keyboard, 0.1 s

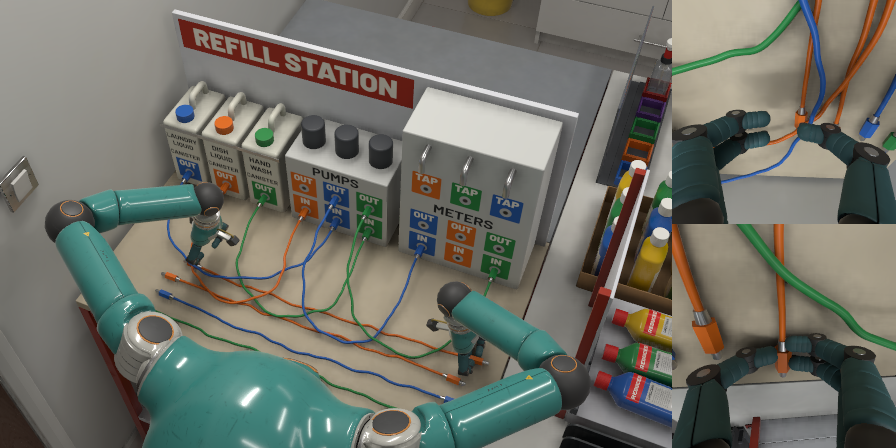R 246 1619 947, 24 97 -2, 34 -6 94, 7, tips 0 -14 130, 12 9 130, -12 12 131. L -367 1573 1231, -18 97 15, -50 5 -87, 26, tips 0 22 129, 12 -21 130, -12 -22 130. Base. Camera 1623, -3 77 64, 100 3 0

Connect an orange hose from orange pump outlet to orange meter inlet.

R> x7 L> d3 f8 w1 q1 thumb 0 1 1
